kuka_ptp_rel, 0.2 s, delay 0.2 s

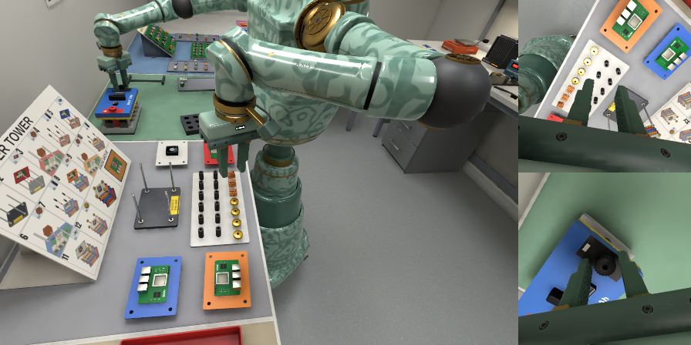R joints 73 43 -82 65 -130 94 39, 545 -359 967, 0 0 -100, -72 -70 0, 34. L joints 40 95 -36 133 127 -106 -6, 292 391 1125, 0 -1 -100, 98 19 0, 28. Torso joints 440. Base. Camera 407 806 1488, -29 -70 -65, -95 31 9

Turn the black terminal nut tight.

R: PTP_REL {A1 1.42, A2 0.20, A3 -2.80, A4 0.19, A5 2.37, A6 -1.52, A7 -21.63}
